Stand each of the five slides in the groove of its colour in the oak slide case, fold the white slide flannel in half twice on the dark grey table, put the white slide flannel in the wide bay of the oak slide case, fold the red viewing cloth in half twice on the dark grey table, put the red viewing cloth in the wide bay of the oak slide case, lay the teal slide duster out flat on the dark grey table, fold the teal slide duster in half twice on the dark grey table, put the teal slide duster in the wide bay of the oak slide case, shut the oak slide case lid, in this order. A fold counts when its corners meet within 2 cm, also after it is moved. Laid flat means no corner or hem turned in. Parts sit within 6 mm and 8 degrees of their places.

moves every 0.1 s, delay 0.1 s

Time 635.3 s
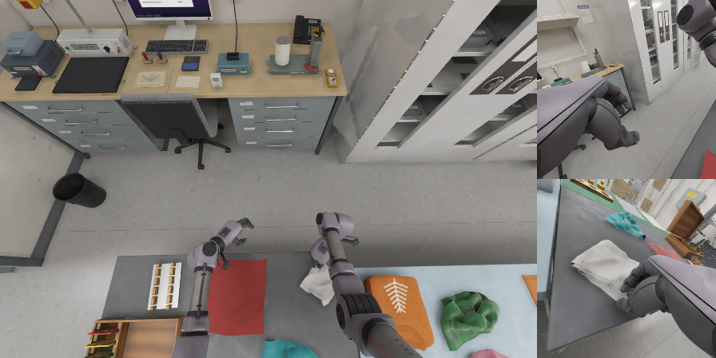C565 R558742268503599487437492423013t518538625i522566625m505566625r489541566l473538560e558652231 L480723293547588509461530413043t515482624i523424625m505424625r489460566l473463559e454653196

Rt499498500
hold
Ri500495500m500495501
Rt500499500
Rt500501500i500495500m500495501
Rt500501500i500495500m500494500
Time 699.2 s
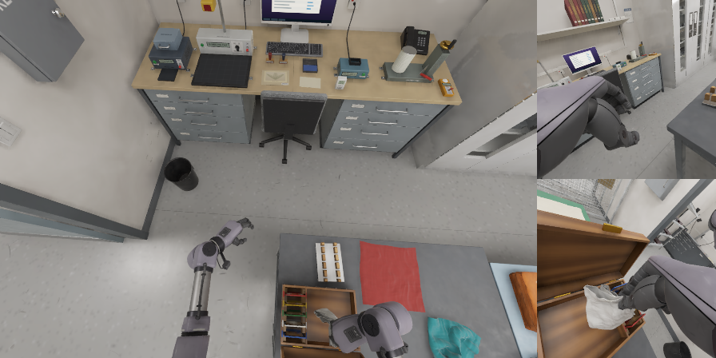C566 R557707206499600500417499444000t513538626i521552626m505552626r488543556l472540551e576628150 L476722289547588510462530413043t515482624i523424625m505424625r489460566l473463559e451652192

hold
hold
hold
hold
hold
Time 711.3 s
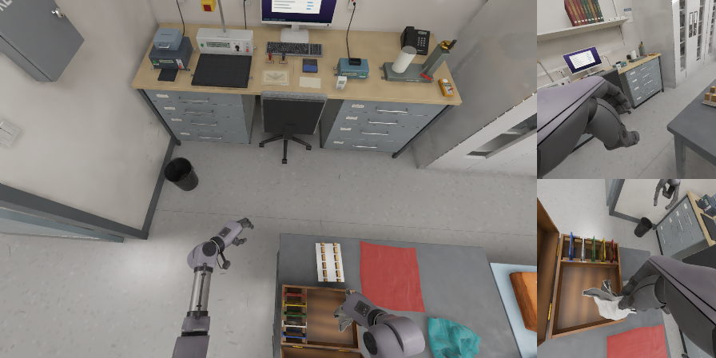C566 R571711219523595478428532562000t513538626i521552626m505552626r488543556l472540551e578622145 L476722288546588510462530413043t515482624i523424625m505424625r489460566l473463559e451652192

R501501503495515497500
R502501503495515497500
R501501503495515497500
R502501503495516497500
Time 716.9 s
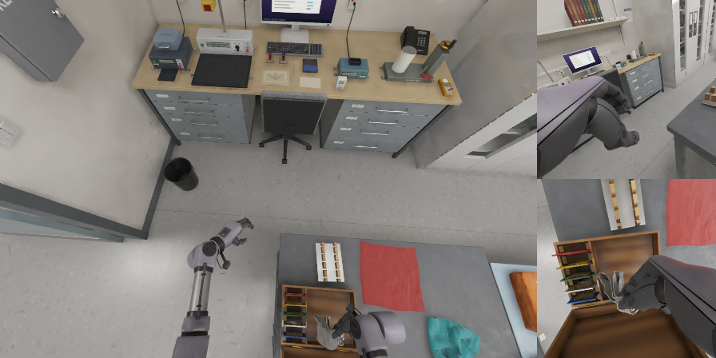C566 R557720204439558446543582538000t513538626i521552626m505552626r488543556l472540551e569630150 L476722289547588510462530413043t515482624i523424625m505424625r489460566l473463559e451652192

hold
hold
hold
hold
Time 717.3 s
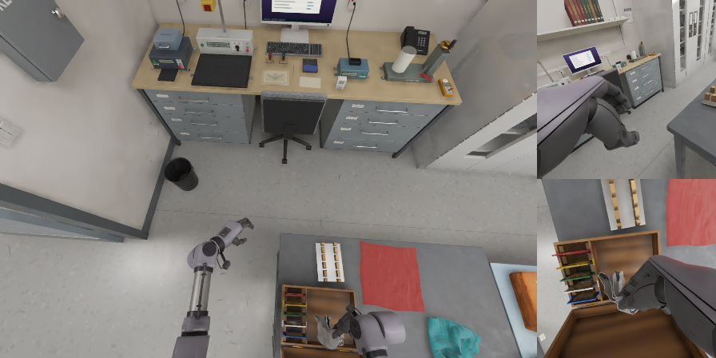C566 R557720204439558446543582538000t513538626i521552626m505552626r488543556l472540551e569630150 L476722289547588510462530413043t515482624i523424625m505424625r489460566l473463559e451652192

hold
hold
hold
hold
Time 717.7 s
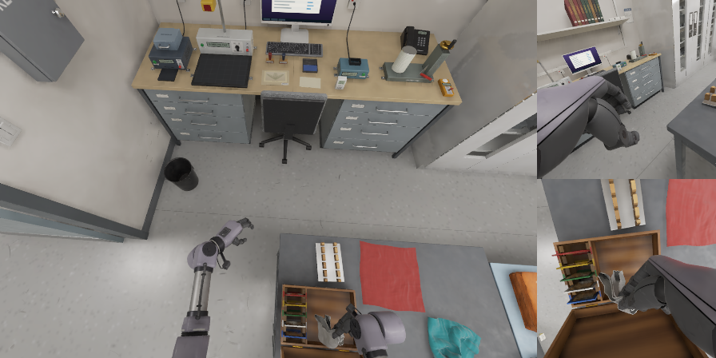C566 R557720204438558446543582538000t513538626i521552626m505552626r488543556l472540551e569630150 L476722289547588510462530413043t515482624i523424625m505424625r489460566l473463559e451652192

R501500501 B499501500
R503500502 B498502501
R505500503 B496504501
R506500505 B495506502
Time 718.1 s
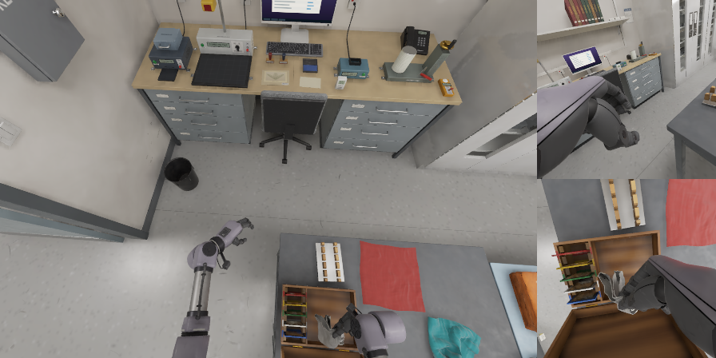C566 R557720204439558446543582538000t513538626i521552626m505552626r488543556l472540551e570630150 L475722288546588510462530413043t515482624i523424625m505424625r489460566l473463559e450653191

R506500505500501500500 B494507502
R508500506 B493508502
R510500507 B492509503
R511500508 B491510503
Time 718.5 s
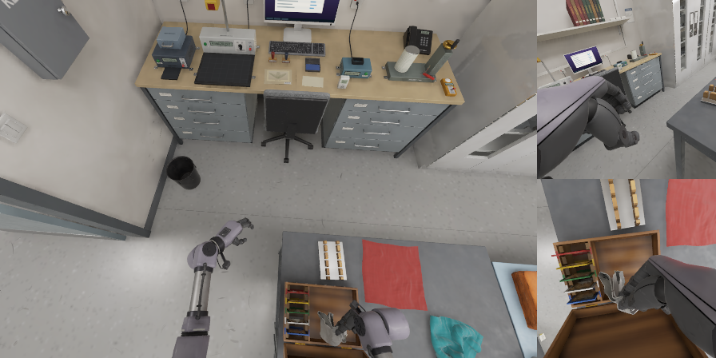C565 R558720205438558447544582537000t513538626i521552626m505552626r488543556l472540551e571630150 L474722288547588509461530413043t515482624i523424625m505424625r489460566l473463559e448653192

R511500508500501500500 B491511503
R512500508 B490512503
R512500509 B490512504
R512500509500501500500 B490512504
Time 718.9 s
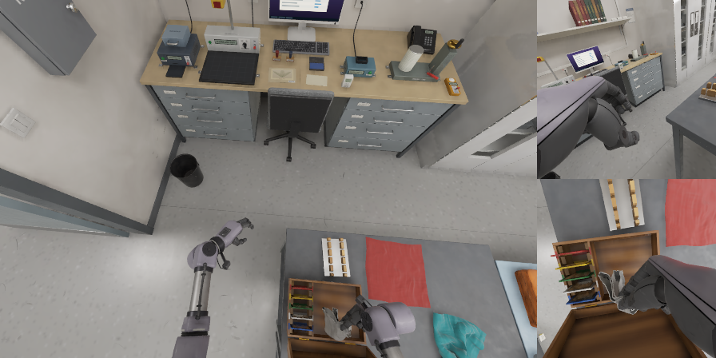C566 R569721203437558447544582537000t513538626i521552626m505552626r488543556l472540551e584631148 L480722282547588510461530413043t515482624i523424625m505424625r489460566l473463559e454653185

R514500510 B490513504
R513500509 B490512503
R511500508 B490511503
R512500508500501500500 B490511503
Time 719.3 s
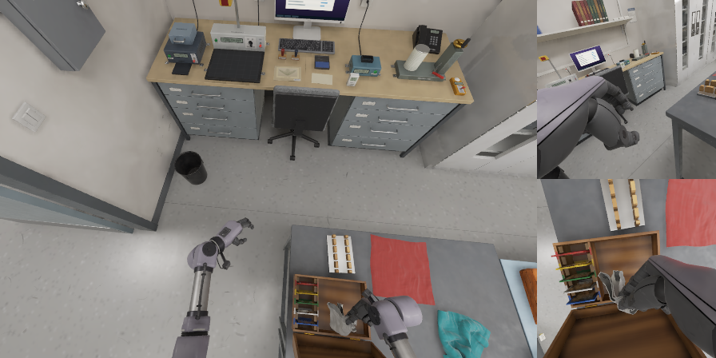C565 R574721214437558448544582537000t513538626i521552626m505552626r488543556l472540551e591630158 L479722288546588510461530413043t515482624i523424625m505424625r489460566l473463559e454653192

R510500507 B491510503
R509500507 B492509503
R509500506 B493508503
R507500505 B495507502
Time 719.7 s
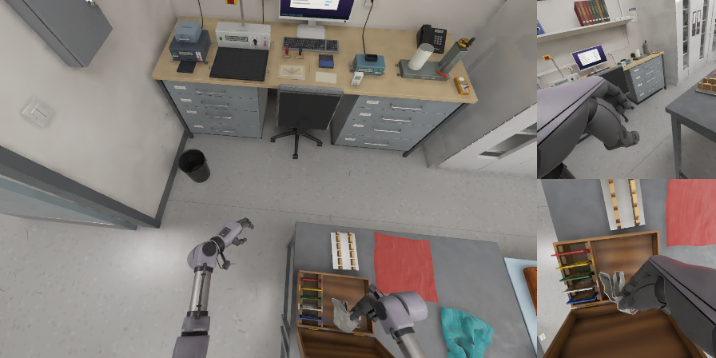C566 R575719213437558448544582536000t513538626i521552626m505552626r488543556l472540551e592628157 L475721284547588510461530413043t515482624i523424625m505424625r489460566l473463559e450651187

R505500504 B496506501
R504500503 B497504501
R503500501
hold
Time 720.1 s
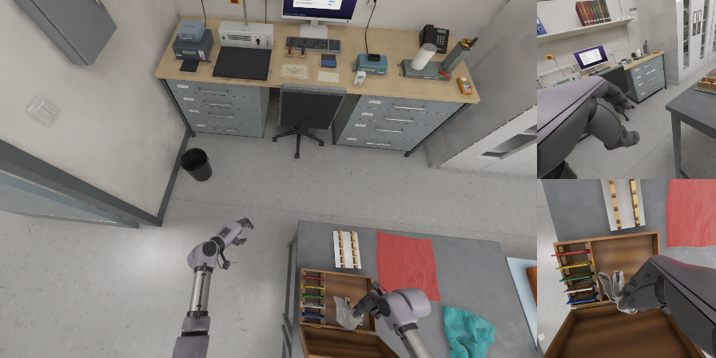C565 R576720219436558449545582536000t513538626i521552626m505552626r488543556l472540551e594629163 L475722289547588510461530413043t515482624i523424625m505424625r489460566l473463559e449653192

R501499501500501500500
hold
hold
hold
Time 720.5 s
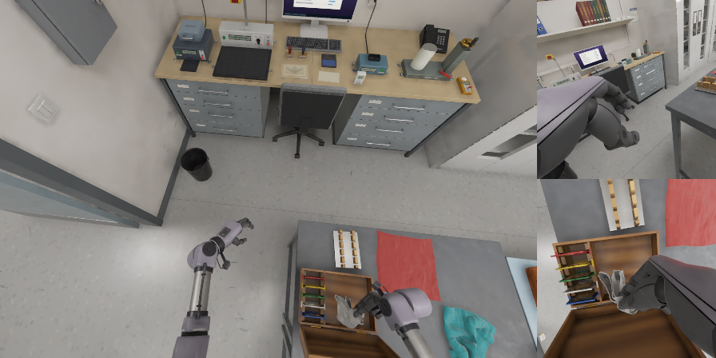C565 R577720219436557449545582536000t513538626i521552626m505552626r488543556l472540551e595629164 L475722289547588510461530413043t515482624i523424625m505424625r489460566l473463559e449652192

hold
hold
hold
hold
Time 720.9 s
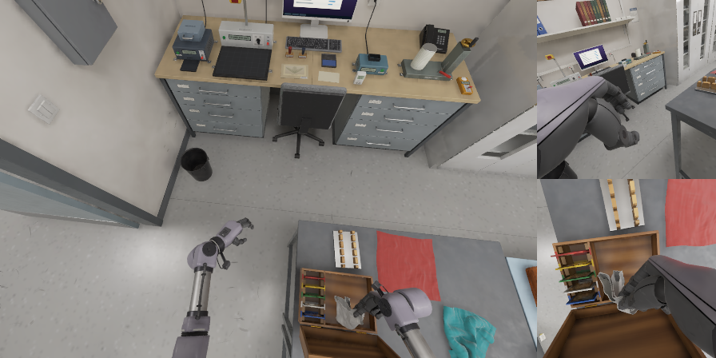C565 R577720219436558449545582536000t513538626i521552626m505552626r488543556l472540551e595629163 L475722289547588510461530413043t515482624i523424625m505424625r489460566l473463559e449652192

hold
hold
hold
R499500499503500496500
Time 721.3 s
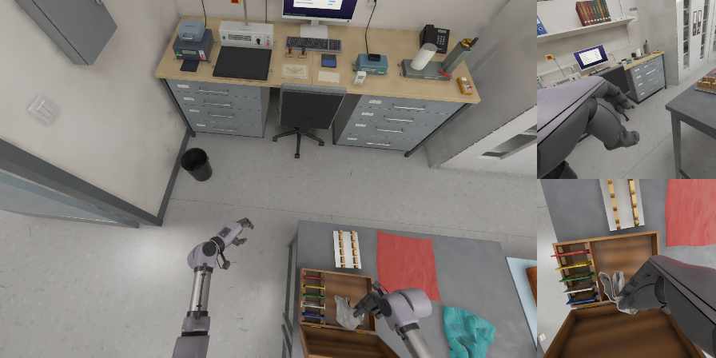C565 R577720219436558449545582536000t513538626i521552626m505552626r488543556l472540551e595629163 L475722289547588510461530413043t515482624i523424625m505424625r489460566l473463559e449652192

R498500498507500492500
R496500497508500490500
R496500497508500489500
R497500497508500489500
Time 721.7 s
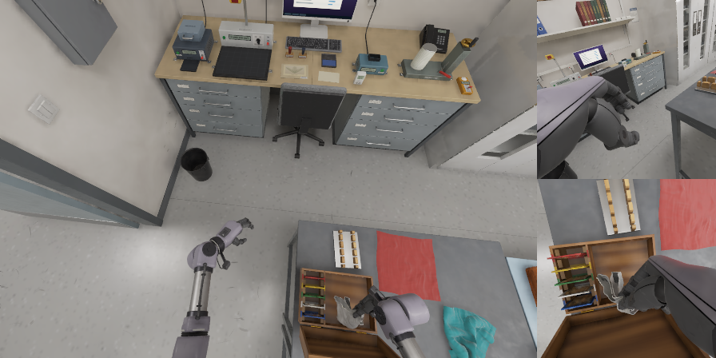C565 R577720219441565453551576541000t513538626i521552626m505552626r488543556l472540551e589628158 L475722289547588510461530413043t515482624i523424625m505424625r489460566l473463559e449652192

R497500497508500490500
R497500497508500490500
R496501497508500490500
R496501497509500490500
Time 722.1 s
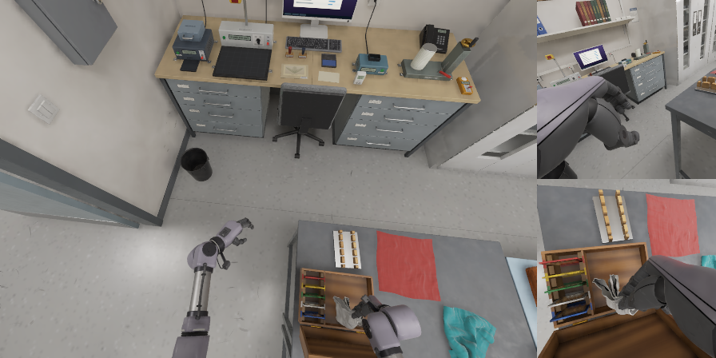C565 R576721218454580463563559550000t513538626i521552626m505552626r488543556l472540551e577628151 L475722289547588510461530413043t515482624i523424625m505424625r489460566l473463559e449652192

R497501497509501490500
R497501497508501490500
R496501497508500489500
R496501497508500489500
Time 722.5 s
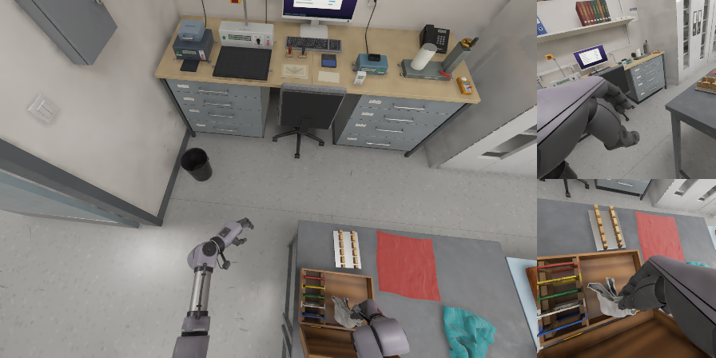C565 R575722217466590474571543556000t513538626i521552626m505552626r488543556l472540551e564626146 L475722289547588510461530413043t515482624i523424625m505424625r489460566l473463559e449652192

R497501497508500490500
R497501497508500490500
R497501497508500491500
R497501498505500494500
